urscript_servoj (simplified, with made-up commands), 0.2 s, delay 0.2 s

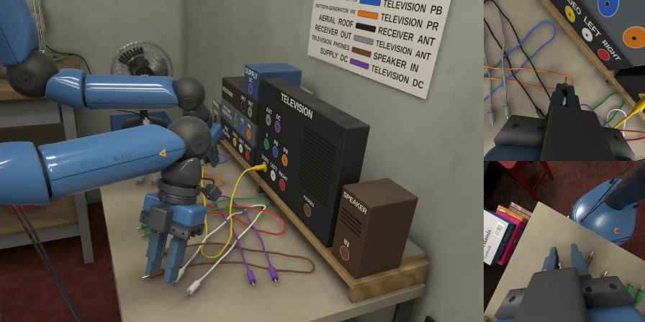R joints -11 -5 98 -10 -110 151, 335 -200 851, -27 -21 -94, -63 78 0, 27. L joints -14 8 82 -21 -74 55, 547 175 855, 35 26 -90, 62 -79 1, 10. Torso joints 785. Base. Camera 235 -730 1308, 36 83 -43, 92 -38 5
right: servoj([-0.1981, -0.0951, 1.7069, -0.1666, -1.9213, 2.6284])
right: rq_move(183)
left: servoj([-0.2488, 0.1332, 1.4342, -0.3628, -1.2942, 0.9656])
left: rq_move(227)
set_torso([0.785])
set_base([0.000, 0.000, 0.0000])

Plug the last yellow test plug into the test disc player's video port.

right: servoj([-0.1984, -0.0944, 1.7058, -0.1671, -1.9211, 2.6285])
left: servoj([0.0418, -0.0175, 1.6434, -0.1253, -1.0401, 0.2253])
left: rq_move(255)
